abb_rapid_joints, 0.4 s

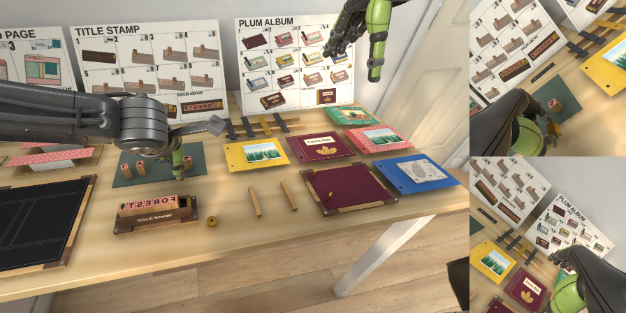R joints 99 59 -43 104 -99 115 -143, 420 -327 278, 0 0 -100, 100 0 0, 96, tips 15 -12 123, 21 106 124, 4 106 125, -13 107 122, -28 104 102. L joints 122 16 -117 110 75 -62 94, 473 0 51, 0 -1 -100, -100 9 0, 6, tips 15 -31 124, 16 -60 125, 6 -44 67, -10 -40 59, -21 -40 54. Torso joints 261. Base. Camera 102 -25 416, 70 -21 -68, -28 -96 0
T_ROB_R: MoveAbsJ [99.2,59.4,-42.6,104.3,-98.7,115.2,-142.8], vmax, fine, tool0;
T_ROB_R: g_MoveTo 96.0;
T_ROB_R: Set_thumb [14.9,-12.0,123.1];
T_ROB_R: Set_index [21.1,105.6,124.2];
T_ROB_R: Set_middle [3.9,106.3,125.3];
T_ROB_R: Set_ring [-12.5,106.7,121.6];
T_ROB_R: Set_little [-28.1,104.3,102.2];
T_ROB_L: MoveAbsJ [122.5,16.4,-116.8,110.1,74.6,-62.0,94.2], vmax, fine, tool0;
T_ROB_L: g_MoveTo 6.1;
T_ROB_L: Set_thumb [15.4,-31.0,124.0];
T_ROB_L: Set_index [16.3,-60.4,125.3];
T_ROB_L: Set_middle [6.4,-43.8,67.4];
T_ROB_L: Set_ring [-9.6,-40.3,59.2];
T_ROB_L: Set_little [-21.1,-39.6,53.5];
Set_torso [261.4];
Set_base [0.0,0.0,0.0];

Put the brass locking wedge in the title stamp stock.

T_ROB_R: MoveAbsJ [99.1,59.5,-42.6,104.4,-98.7,115.2,-142.8], vmax, fine, tool0;
T_ROB_L: MoveAbsJ [128.4,18.5,-112.1,117.3,80.8,-66.8,96.0], vmax, fine, tool0;
T_ROB_L: g_MoveTo 0.0;
T_ROB_L: Set_thumb [17.1,-46.7,118.7];
T_ROB_L: Set_index [18.5,-44.7,119.5];
T_ROB_L: Set_middle [6.4,-43.9,63.9];
T_ROB_L: Set_ring [-9.6,-41.4,57.1];
T_ROB_L: Set_little [-21.2,-40.8,51.2];
